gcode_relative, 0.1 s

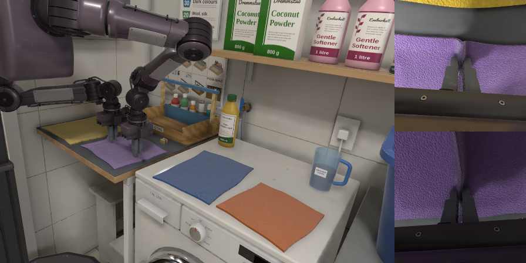R 319 -164 866, 0 0 -100, 100 -6 0, 5. L 331 4 866, 1 0 -100, 100 -7 1, 6. Base. Camera -294 -907 1321, 74 57 -35, 63 -77 8

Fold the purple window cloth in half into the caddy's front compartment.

T1 G91 G1 X0.0 Y0.0 Z0.0 A0.0 B0.0 C0.0 S6.9
T2 G91 G1 X0.0 Y0.0 Z0.0 A0.0 B0.0 C0.0 S7.4
